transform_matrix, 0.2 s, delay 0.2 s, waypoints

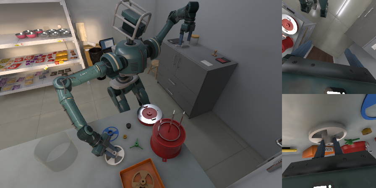R 430 -514 28, 58 33 -74, -50 87 0, 25. L 317 270 441, 0 0 -100, 0 100 0, 110. Base. Camera 763 -653 775, -52 54 -66, 72 70 1
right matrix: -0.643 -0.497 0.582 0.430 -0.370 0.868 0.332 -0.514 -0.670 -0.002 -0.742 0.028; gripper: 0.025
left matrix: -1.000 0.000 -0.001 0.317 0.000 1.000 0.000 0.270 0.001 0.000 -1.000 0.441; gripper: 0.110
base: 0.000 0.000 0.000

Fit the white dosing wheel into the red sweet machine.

right matrix: -0.641 -0.501 0.581 0.434 -0.370 0.866 0.338 -0.508 -0.672 0.002 -0.740 0.042; gripper: 0.000
left matrix: -1.000 0.000 -0.001 0.318 0.000 1.000 0.000 0.269 0.001 0.000 -1.000 0.441
